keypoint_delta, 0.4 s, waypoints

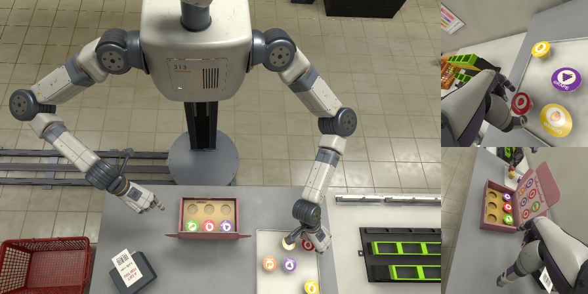R -220 1024 216, 0 100 0, 89 0 -46, 72, tips 15 -12 123, 15 106 124, 6 44 75, -10 40 66, -21 39 60. L 378 1130 80, 0 100 0, -72 0 70, 37, tips 15 -11 124, 15 -83 125, 6 -43 74, -10 -40 66, -21 -39 60. Base. Camera 1987, 3 92 38, 100 -4 0

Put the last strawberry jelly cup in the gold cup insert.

R500500500504500498496499502t500500500i500500500m500499500r500500500l500500500 L499519500503500496497500503t500501500i500500500m500500500r500500500l501500500 B500500500
